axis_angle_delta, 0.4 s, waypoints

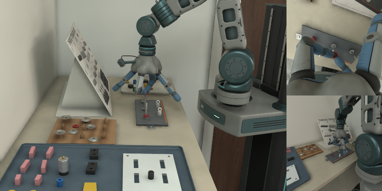R 400 -45 63, 0 0 -100, -68 -73 0, 10, tips 0 -15 128, 123 0 139, 0 14 128, -124 0 138. Base. Camera 873 1170 504, -34 -89 -32, -94 34 4

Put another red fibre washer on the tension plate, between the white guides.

position: -0.1 0.1 -0.2; rotation: -0.91 -0.37 -0.20 0.1; gripper: 0.0; thumb: 0.0 0.2 -0.2; index: 0.0 0.0 0.0; middle: 0.0 -0.4 -0.3; ring: 0.0 0.0 0.0
base: 0.0 0.0 0.0
